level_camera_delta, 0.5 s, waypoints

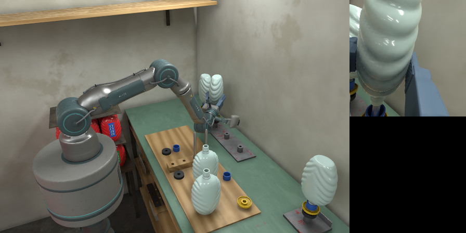R 241 648 1362, 52 -25 82, 85 5 -52, 77. Base. Camera 867, -2 49 87, 100 5 0

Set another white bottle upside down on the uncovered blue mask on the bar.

R500514500500500501490 B500500500
